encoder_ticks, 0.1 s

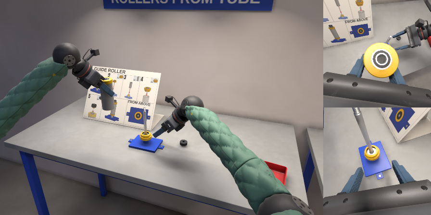R joints 67 11 -65 68 -92 62 -45, 941 191 93, 6 70 -71, 100 -3 6, 72. L joints 46 49 -21 113 -120 90 15, 820 364 288, 60 -23 -77, -36 -93 0, 49. Torso joints 714. Base. Camera 128 -257 633, 80 43 -42, 47 -88 -1
2811,2176,1311,2826,1002,2758,1537,72,2569,2601,1812,3333,677,3073,2214,49,714,0,0,2048

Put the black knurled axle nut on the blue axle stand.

2842,2168,1296,2787,1021,2828,1434,72,2570,2601,1812,3334,677,3074,2215,39,714,0,0,2048
